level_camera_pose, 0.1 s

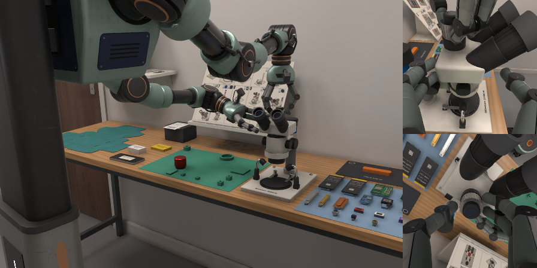R 248 265 1207, 1 100 1, -100 1 -9, 36, tips 0 -27 146, 12 26 147, -12 26 147. L 192 318 1213, 76 34 -55, -59 0 -81, 92, tips 0 55 146, 12 -54 147, -12 -54 147. Base. Camera 532, -1 27 96, 100 3 0
R562566552501600501400501491036t500500500i500500500m500500500 L548579553576534445441500419092t500500500i500500500m500500500 B500500500

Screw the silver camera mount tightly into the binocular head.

R562567552501600501400501491034t500503500i500498500m500497500 L548580553576534445441500419092
